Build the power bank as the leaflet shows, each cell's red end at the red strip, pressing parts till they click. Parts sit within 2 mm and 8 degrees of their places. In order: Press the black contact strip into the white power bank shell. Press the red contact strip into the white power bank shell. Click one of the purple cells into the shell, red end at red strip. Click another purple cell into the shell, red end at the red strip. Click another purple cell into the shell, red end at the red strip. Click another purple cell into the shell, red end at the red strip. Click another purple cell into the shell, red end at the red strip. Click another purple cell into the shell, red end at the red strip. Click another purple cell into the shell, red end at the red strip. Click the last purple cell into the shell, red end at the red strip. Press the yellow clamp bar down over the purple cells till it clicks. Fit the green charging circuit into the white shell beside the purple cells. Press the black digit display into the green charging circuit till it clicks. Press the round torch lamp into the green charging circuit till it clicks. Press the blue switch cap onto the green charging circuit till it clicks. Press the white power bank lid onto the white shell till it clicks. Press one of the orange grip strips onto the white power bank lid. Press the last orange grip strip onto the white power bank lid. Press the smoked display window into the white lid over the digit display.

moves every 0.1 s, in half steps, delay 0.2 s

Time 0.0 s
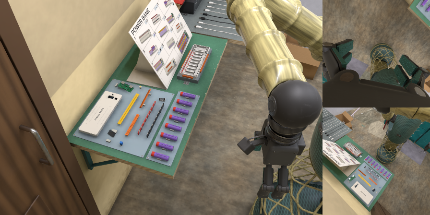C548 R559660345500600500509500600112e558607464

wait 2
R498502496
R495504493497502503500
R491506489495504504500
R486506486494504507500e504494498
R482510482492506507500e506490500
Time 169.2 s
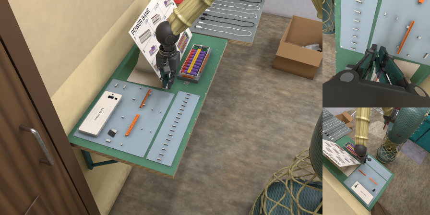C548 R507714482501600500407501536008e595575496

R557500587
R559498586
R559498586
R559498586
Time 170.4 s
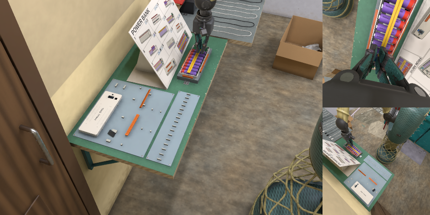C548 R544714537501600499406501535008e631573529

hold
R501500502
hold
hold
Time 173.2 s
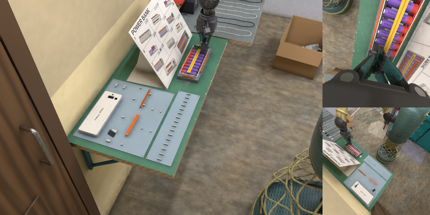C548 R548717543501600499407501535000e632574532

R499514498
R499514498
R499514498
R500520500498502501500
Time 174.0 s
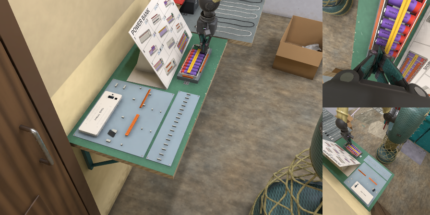C548 R548719542501600500407500536000e630575532

R500500500
R498484496
R492476480
R483476457500500500540
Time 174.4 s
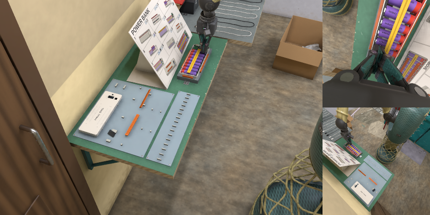C548 R548719542501600500407501536000e631574531

R469486435500500500540
R460496419500500500540
R457500410500500500540
R454500402500500500540
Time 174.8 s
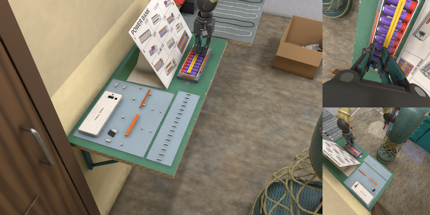C548 R543715532501600499407501536032e629572527

R452498399500500500533
R453500400
R454500402
R454498402
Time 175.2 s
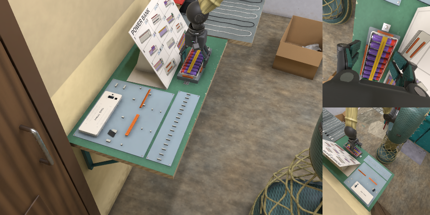C548 R533715511501600500407501536086e617570515

R452498403
R448500405
R437500414
R426500424
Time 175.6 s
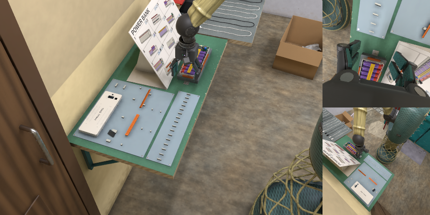C548 R522715490501600500407501536086e606570502

R412500439
R404500451
R401500463
R398498466
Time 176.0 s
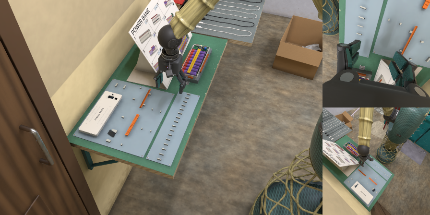C548 R505715475501600500407501536086e593575491

R396498469
R395500470
R395500470
R397500469
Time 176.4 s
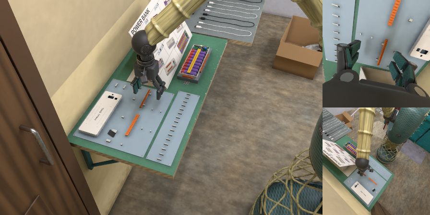C548 R482715468501600500407501536086e579585485

R397500469
R397500469
R402502471
R407504473
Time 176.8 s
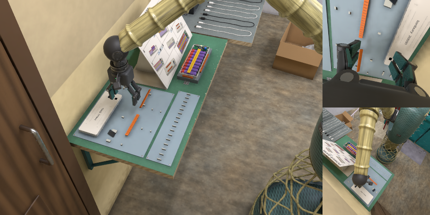C548 R459715461502600500407501536086e565599479

R424512477
R442522485
R467526492
R487524499
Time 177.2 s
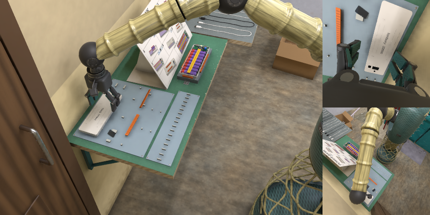C548 R441717455502600500407501536086e553616471

R499514503
hold
hold
hold
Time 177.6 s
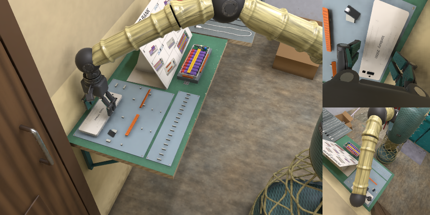C548 R438721455501600500407501536086e550623469

R496512502
R494524502500498500500
R496528502
R498520501
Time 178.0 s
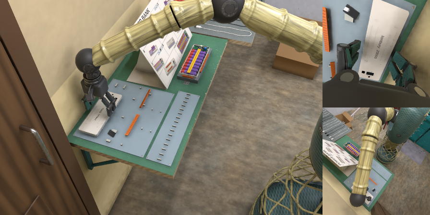C548 R437723455501600500407500536086e549624469

R500512500
R500508500
hold
hold
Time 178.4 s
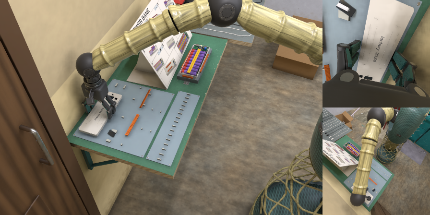C548 R437727455501600500407501536086e548627469

R502498499500500500486
hold
hold
hold
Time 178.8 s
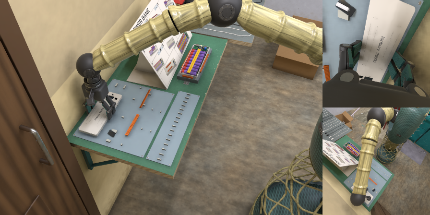C548 R437727455501600500407501536079e548627469

hold
R499500498500500500490
hold
hold
hold
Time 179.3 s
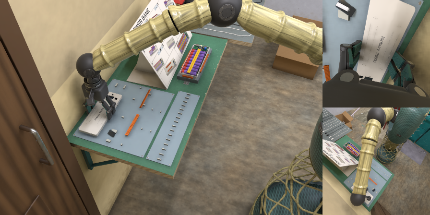C548 R437727455501600500407501536079e548627469

R500490500
R502480499
R504462500
R513450499
R540450499
